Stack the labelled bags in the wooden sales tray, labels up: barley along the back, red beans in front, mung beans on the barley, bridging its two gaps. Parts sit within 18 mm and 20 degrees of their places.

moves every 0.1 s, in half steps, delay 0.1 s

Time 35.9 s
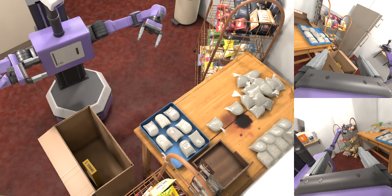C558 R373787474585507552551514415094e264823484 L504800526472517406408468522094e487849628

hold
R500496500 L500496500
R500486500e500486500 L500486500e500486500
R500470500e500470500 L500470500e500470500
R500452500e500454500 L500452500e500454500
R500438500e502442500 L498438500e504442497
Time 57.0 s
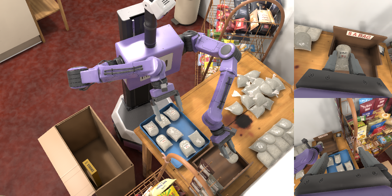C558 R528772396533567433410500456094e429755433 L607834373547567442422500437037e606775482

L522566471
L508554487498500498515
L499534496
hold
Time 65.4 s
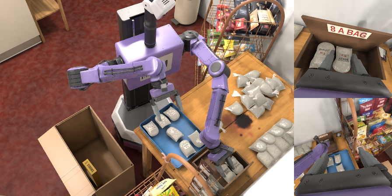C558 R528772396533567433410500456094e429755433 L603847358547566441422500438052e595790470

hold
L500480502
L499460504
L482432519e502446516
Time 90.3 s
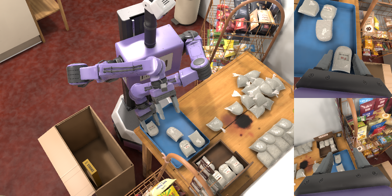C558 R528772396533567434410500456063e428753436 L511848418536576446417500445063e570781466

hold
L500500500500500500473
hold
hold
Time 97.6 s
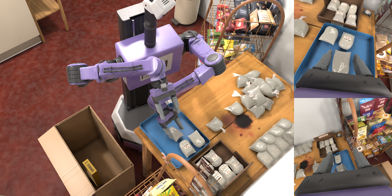C558 R528772396533567434410500456063e428753436 L543844407550569449429500430067e587778470

L505538495
hold
L500508500
hold
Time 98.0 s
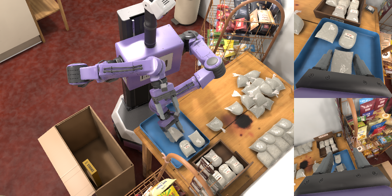C558 R528772396533567434410500456063e428753436 L544850406550569449429500430067e587782469

L500502500500500500467
L500500500
hold
hold
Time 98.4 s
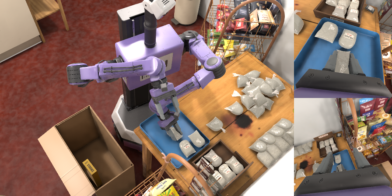C558 R528772396533567433410500456063e428753436 L544850406550569449429500430036e587782469

L498492500
L500478500
L500452500
L500422500500500500496
L500410500500500500509
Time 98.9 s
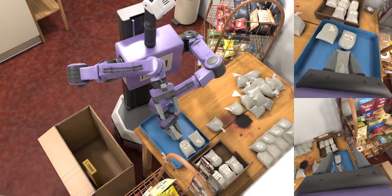C558 R528772396533567434410500456063e428753436 L544847406550569449429500430036e587780470

L500420502
L500444502
L500470500
hold
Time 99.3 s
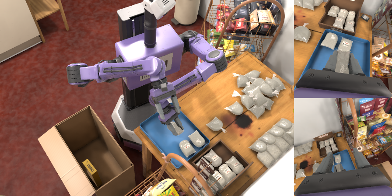C558 R528772396533567433410500456063e428753436 L544834406550570449429500430036e588774473

hold
hold
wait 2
R503502504503502495500 L502494500497500506500
R505506505509504489500 L506488499496498513500
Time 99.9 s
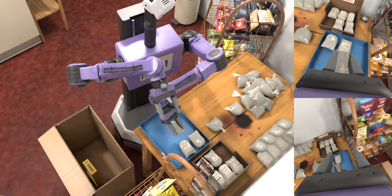C558 R528772396533567434410500456063e428753436 L544832406550569449429500430036e588773473

R510510511517506479500 L512480498491496525500
R512514514526508472500 L516472498489496534500
R515516518530510468500 L518468498486494542500
R515518520532512465503 L520464497484494545500
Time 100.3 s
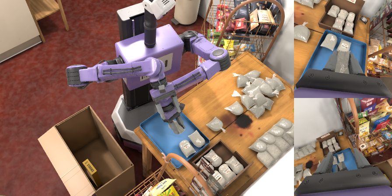C558 R529773397537569438410512459063e427755435 L546830406543573447430489429036e594775475

R515518520532512465500 L520464497484494547500
R517518520534510465500 L520462497484494545500
R517516518534510465500 L520462497486496544500
R517516518534510465500 L520460497486496544500
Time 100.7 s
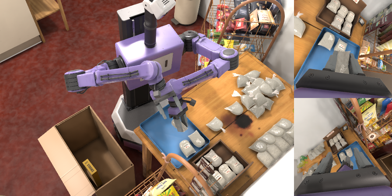C558 R532776400548571448412536469066e425759431 L549824406525577441439466429036e607780480

R515516518532512465500 L520460495484494545500
R515516520532510465500 L520460497484494545500
R515514520532510465500 L520460495484494547500
R515514518533510463500 L520460497484494547500
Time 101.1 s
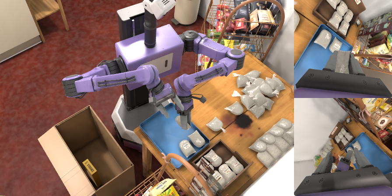C558 R535779403559569458420558483066e422765428 L552817405508575435452445431036e617788487

R517514518533512463500 L520458495484494547500
R517514518534512465500 L520458497484494545500
R517514518532510465500 L522456495484494545500
R515512518532510465500 L522456497484494545500
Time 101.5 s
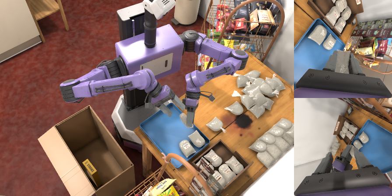C558 R537781406570563466433575501066e418771426 L555811404491569428471429436036e624796493

R515514518532510465500 L524456497484494545500
R514512516534510465500 L522456497484496545500
R514512516533510463500 L522456497484496545500
R514512516533510463500 L522458497486496544500
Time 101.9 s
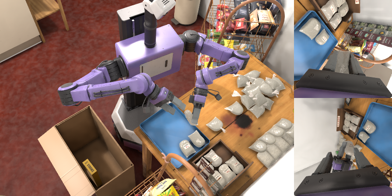C558 R540783409580554472450584519066e415777425 L559803404477558422493419442036e629804499

R514512516532510465500 L518464498489496538500
R516512516532512465500 L514472498490496528500
R528516510530512468500 L508482499
R543520504528510470500 L504492499497498506500
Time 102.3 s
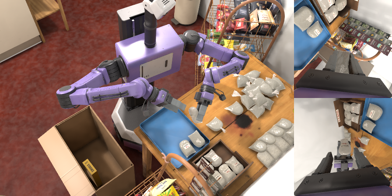C558 R542785412588541476469587538066e412782425 L562797403467546418513416448036e631810504

R564526495519506477500
R579528489512502486500
R577528485
R565522485
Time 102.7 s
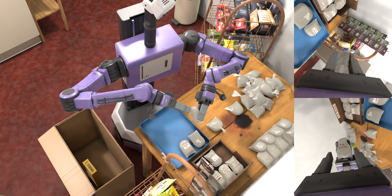C558 R551789412592531476484585550066e418783421 L562796403467544417515415449036e631811504

R541514488
hold
hold
hold
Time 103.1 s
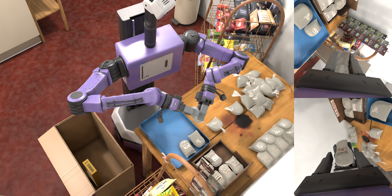C558 R560792410592531477484585551066e426782417 L563796403467544417515415449036e631811504

hold
R500500500500500500468
hold
hold
hold
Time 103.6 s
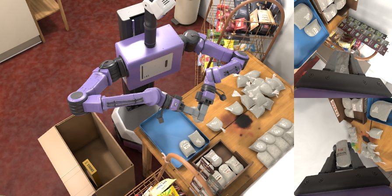C558 R560792410592531477484585551037e426782417 L563796403467544417515415449036e631811504

L500500502500500500522
hold
hold
R500498502500500500496 L500498500
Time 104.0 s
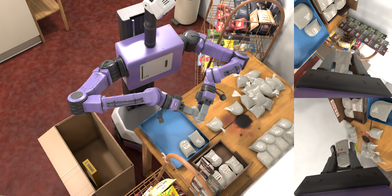C558 R560792409592531477484585551036e426782417 L563796403467544417515415449058e631811504

R500498502500500500509 L500498502
L504492514
R500500500 L513482533
R502506500495498505500 L529468561499502496500e524476557
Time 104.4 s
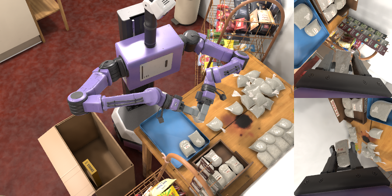C558 R560792410592531477484585551037e426782417 L563796404467544417515415449058e631811505

R508512497489496510500 L542458583499504492500e532464584
R516522496480492517500 L551468574501510480500
R522530495473490524500 L553486547502514467500
R525536492468488529500 L551502517502516459500
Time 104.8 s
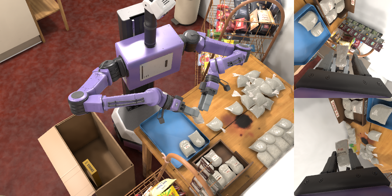C558 R561794409591534477480586546037e427781417 L568791415467545417511414449058e635806516

R527540488466486529500 L548512499502518455500
R527540488464486531500 L546514494502518455500
R527540490464486531500 L546514494502518455503
R527540490464486531500 L548516493502518455500
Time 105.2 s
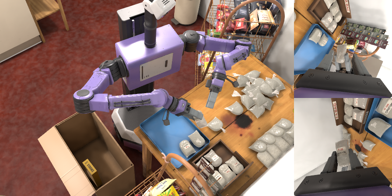C558 R566800408587544476462589527037e434776416 L577792417471553421485415449058e636803520

R527540490464484531500 L548514493502518453500
R527540488464484531500 L548514493502518453500
R527538488464486531500 L548514493502518453500
R525538489464486531500 L548514493502518455500
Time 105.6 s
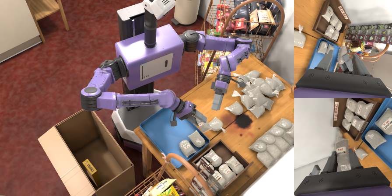C558 R570807406580554474445584505037e443771417 L584794415478561424459423451061e636800520

R525538491464486531500 L548514493502518455500
R525538489464486531500 L548514493500516456500
R527538488464486529500 L548512493500516454500
R527538488464486531500 L548512493502516453500
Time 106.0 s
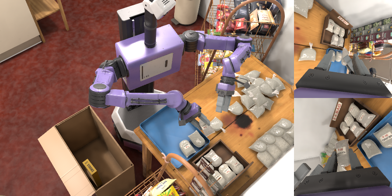C558 R575814404572562468432571484037e452766418 L592796414486566426436438456061e636797521

R527536488466486531500 L548512493502518453503
R527536488464486531500 L547512491502518455500
R524536487464486531500 L549512491502518455500
R527536488464484529500 L549512491502518455500
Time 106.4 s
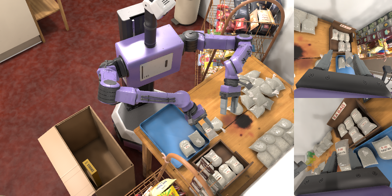C558 R579820402563567460423553465037e463763421 L600799413497569428417457463064e636795521

R524534487464486531500 L550510493500518454500
R527534488464486531500 L548510493500518454500
R526534486464486531500 L546510494500516456500
R532536481464486531500 L540508495501514464500
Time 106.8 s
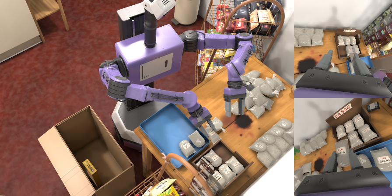C558 R583826400555568451419529449036e474761425 L608801412507569428406481472064e636794523

R537538473466486529500 L529506494502510471500
R552542450473488522500 L518504496502506482500
R563544431482492515500
R555558432e564564497 L502500500
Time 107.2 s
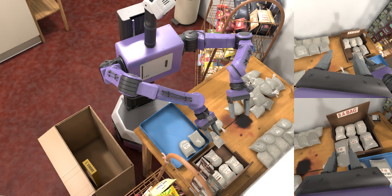C558 R590832396548566443420505440036e486763429 L614802411515567428402499479064e636793523

R538570452
R517570477
R507558491500500498514
R502536498
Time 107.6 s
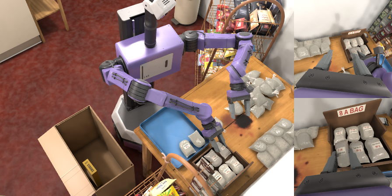C558 R597843386546566441421500438036e495773428 L615802411516567428402501479064e636793523

R498520500500500500500
hold
hold
hold
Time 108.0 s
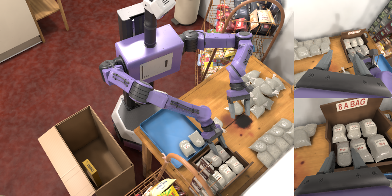C558 R597847386547565440422500438050e496775428 L614802411516567427402500479064e636793524

hold
hold
R500486498
R496466501
R481436509
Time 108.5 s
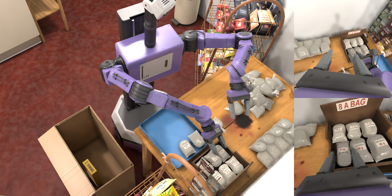C558 R597846386547565440422499438050e496775428 L614802411516567427402500479064e636793524

R460422518500502500500
R424436521500504498500
R393468517500508500515
R372496512500510500500
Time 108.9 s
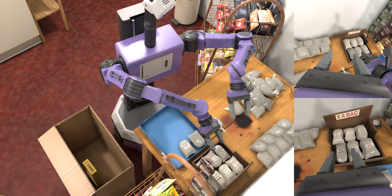C558 R590836389546565440421500439050e490767428 L614802411516567427402500479064e636793523

R364508511500512500500e409448498
R364512511500512500500e407454501
R368512510502510500500e410462504
R390512509502508500500e424472502
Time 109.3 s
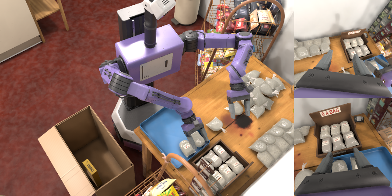C558 R568836390543565437417500444065e475758428 L614802411516567427402500479064e636793523

R416510506e442482502
R450506505500504502500e468490502
hold
R492502501
